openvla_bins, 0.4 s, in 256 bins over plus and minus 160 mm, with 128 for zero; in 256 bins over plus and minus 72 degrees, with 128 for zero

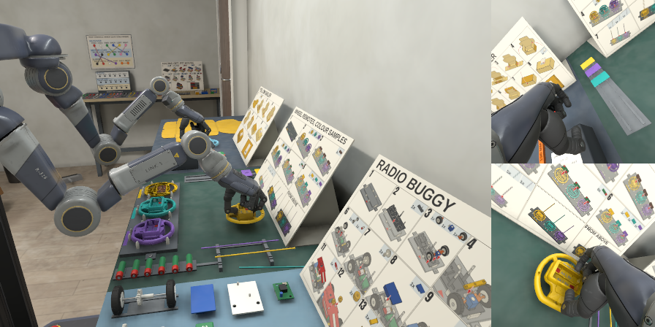R 0 135 898, 4 94 34, 100 -7 7, 22, tips 17 21 107, 17 71 107, 6 45 63, -10 42 56, -22 42 51. L -192 -87 1275, 2 94 34, -99 7 -15, 24, tips 16 -20 106, 16 -74 107, 6 -44 74, -10 -40 66, -22 -39 60. Base. Camera 473, -2 -94 -34

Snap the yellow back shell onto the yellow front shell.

85 105 174 128 125 127 18 128 128 128 128 128 128 128 129 127 128 129 127 128 128 128 128 128 128 128 128 128 63 128 128 128 128 128 128 128 128 128 128 128 128 128 128 128 128 128 128
